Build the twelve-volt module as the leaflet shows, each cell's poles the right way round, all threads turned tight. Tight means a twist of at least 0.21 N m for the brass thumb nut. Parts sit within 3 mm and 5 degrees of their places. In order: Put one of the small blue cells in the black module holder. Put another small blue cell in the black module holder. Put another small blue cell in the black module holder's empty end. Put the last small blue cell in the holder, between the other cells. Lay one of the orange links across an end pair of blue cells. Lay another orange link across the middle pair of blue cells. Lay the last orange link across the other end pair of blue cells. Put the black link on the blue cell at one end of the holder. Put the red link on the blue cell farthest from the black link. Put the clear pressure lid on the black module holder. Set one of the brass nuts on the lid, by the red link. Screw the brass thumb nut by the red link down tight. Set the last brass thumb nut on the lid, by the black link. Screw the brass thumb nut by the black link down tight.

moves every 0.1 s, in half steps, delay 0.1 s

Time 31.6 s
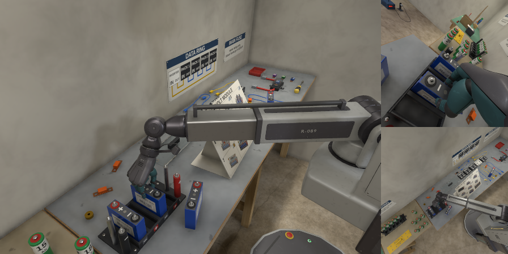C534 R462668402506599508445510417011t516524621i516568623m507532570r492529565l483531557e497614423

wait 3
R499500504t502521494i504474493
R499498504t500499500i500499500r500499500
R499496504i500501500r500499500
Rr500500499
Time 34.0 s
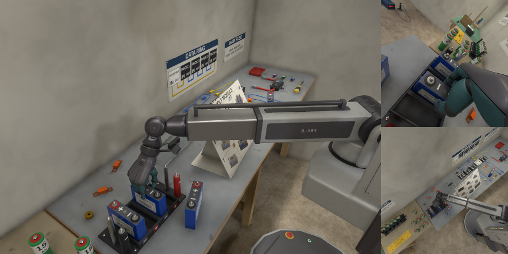C534 R463665402506599509445510417019t515520622i515574623m506535585r492531579l482532570e497610423

R508412535500510500500
R517420563500518500500m500501501
R525444593500528500500
R530466611499536502500
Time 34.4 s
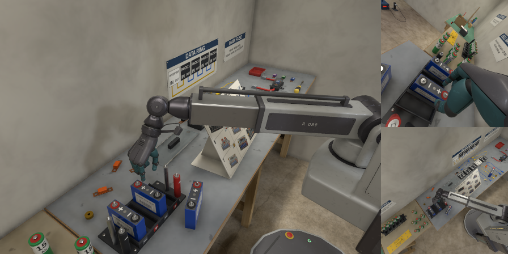C534 R465648412506599508436510423019t515520622i515574623m506536586r492531579l482532570e503596433

R531478619499538502500
R531484619500538500500
R531484619501538498500
R533484621501538498500
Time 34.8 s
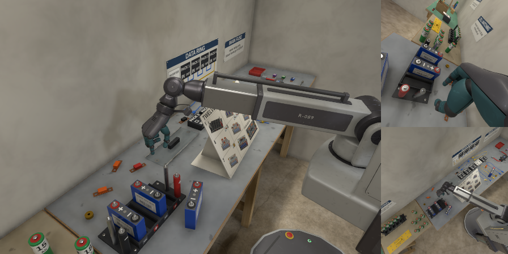C534 R472643437507600505417509445020t515520622i515574623m506536587r492531579l482532570e515592451

R533484621501538498500
R529486608501534498500
R521490585501528498500
R513494558503518500500
